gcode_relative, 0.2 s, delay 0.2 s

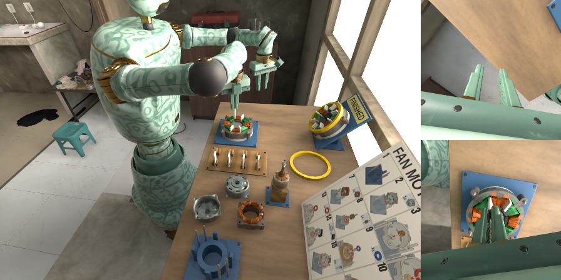R 431 -26 103, 1 0 -100, 92 39 0, 4. L 532 161 100, 0 0 -100, -82 -57 0, 24. Base. Camera 534 -807 593, -20 74 -64, 98 21 -7

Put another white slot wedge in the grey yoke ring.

T1 G91 G1 X0.0 Y0.1 Z-5.5 A0.0 B0.0 C0.0 S0.0
